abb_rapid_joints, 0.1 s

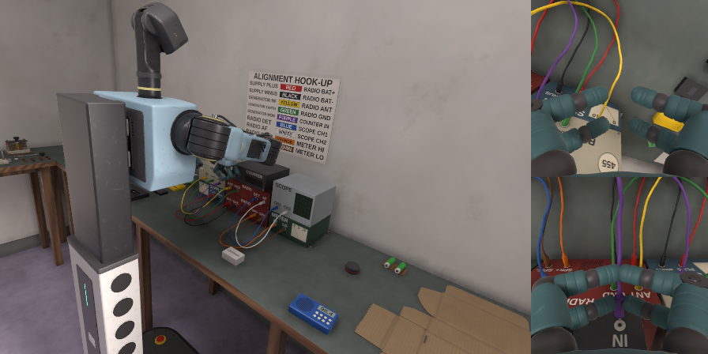R joints 75 1 -85 77 72 -90 -14, 451 78 955, 5 0 -100, 0 100 0, 0, tips 19 -5 107, 19 6 107, -19 10 108, -19 -11 108. L joints 62 72 -75 120 77 -84 -18, 400 288 944, 0 0 -100, -42 91 0, 19, tips 19 18 109, 19 -18 109, -19 -18 109, -19 17 109. Torso joints 760. Base. Camera -397 -775 1403, 76 57 -32, 63 -77 10
T_ROB_R: MoveAbsJ [75.1,0.8,-85.4,77.1,71.9,-89.9,-14.4], vmax, fine, tool0;
T_ROB_R: g_MoveTo 0.0;
T_ROB_R: Set_thumb [18.6,-4.9,107.2];
T_ROB_R: Set_index [18.6,5.5,107.1];
T_ROB_R: Set_middle [-18.6,10.4,107.8];
T_ROB_R: Set_ring [-18.6,-10.5,107.6];
T_ROB_L: MoveAbsJ [62.4,72.2,-75.1,119.7,76.6,-84.0,-17.8], vmax, fine, tool0;
T_ROB_L: g_MoveTo 19.3;
T_ROB_L: Set_thumb [18.6,17.9,109.2];
T_ROB_L: Set_index [18.6,-17.6,109.0];
T_ROB_L: Set_middle [-18.6,-18.1,109.1];
T_ROB_L: Set_ring [-18.6,17.4,109.0];
Set_torso [760.1];
Set_base [0.0,0.0,0.0];

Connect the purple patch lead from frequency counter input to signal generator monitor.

T_ROB_R: MoveAbsJ [75.3,0.0,-85.3,74.4,71.9,-89.4,-16.3], vmax, fine, tool0;
T_ROB_R: Set_thumb [18.6,4.4,99.5];
T_ROB_R: Set_index [18.6,-8.1,95.3];
T_ROB_R: Set_middle [-18.6,-4.6,94.8];
T_ROB_R: Set_ring [-18.6,4.2,95.7];
T_ROB_L: g_MoveTo 19.2;
T_ROB_L: Set_thumb [18.6,18.4,109.0];
T_ROB_L: Set_index [18.6,-18.1,108.7];
T_ROB_L: Set_middle [-18.6,-17.8,108.9];
T_ROB_L: Set_ring [-18.6,18.2,108.9];
Set_base [0.0,-0.2,0.0];
